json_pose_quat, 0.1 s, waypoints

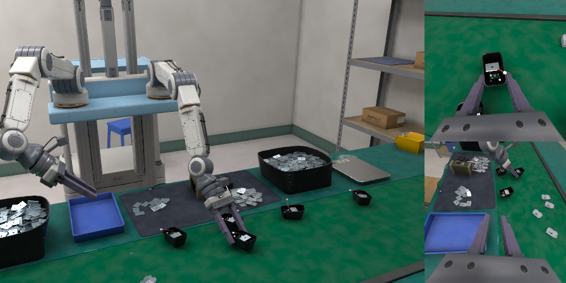R 816 -182 169, 7 74 -67, 100 -10 0, 25. L 973 205 20, 71 20 -67, 27 -96 0, 46. Camera 1831 -245 674, -86 37 -34, 39 92 0
{"right": {"position": [0.816, -0.182, 0.169], "rotation": [0.270, -0.678, -0.615, -0.300], "gripper": 0.025}, "left": {"position": [0.973, 0.205, 0.020], "rotation": [0.057, -0.906, -0.124, -0.401], "gripper": 0.046}}

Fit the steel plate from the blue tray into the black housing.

{"right": {"rotation": [0.268, -0.678, -0.617, -0.296]}, "left": {"position": [0.973, 0.205, 0.016], "rotation": [0.056, -0.906, -0.124, -0.401], "gripper": 0.038}}
